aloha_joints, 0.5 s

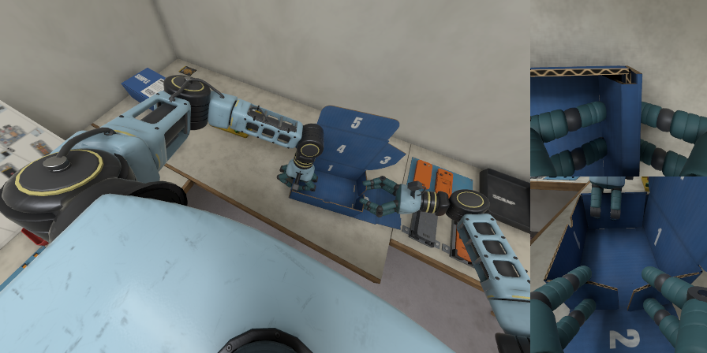R joints 26 45 -37 79 115 -77 -5, 449 -159 61, -11 88 -47, 99 12 1, 48, tips 19 -34 131, 19 30 130, -19 34 131, -19 -32 130. L joints 71 28 -99 98 78 -76 -9, 390 61 17, -13 -2 -99, -15 99 0, 17, tips 19 17 107, 19 -16 106, -19 -16 106, -19 17 106. Torso joints 721. Base. Head 29 63. Camera 108 29 601, 40 22 -89, 48 -88 0
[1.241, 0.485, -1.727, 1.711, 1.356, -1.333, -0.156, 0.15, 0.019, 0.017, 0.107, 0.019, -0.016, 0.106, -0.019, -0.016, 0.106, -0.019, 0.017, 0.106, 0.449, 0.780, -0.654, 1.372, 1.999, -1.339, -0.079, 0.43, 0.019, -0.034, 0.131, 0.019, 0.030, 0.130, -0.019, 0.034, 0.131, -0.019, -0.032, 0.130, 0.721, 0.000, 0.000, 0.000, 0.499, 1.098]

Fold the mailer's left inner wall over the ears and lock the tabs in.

[1.235, 0.488, -1.731, 1.711, 1.355, -1.329, -0.161, 0.01, 0.019, 0.014, 0.105, 0.019, -0.009, 0.103, -0.019, -0.009, 0.103, -0.019, 0.009, 0.102, 0.449, 0.776, -0.656, 1.369, 1.996, -1.338, -0.081, 0.48, 0.019, -0.035, 0.130, 0.019, 0.034, 0.131, -0.019, 0.034, 0.131, -0.019, -0.035, 0.132, 0.721, 0.000, 0.000, 0.000, 0.499, 1.097]
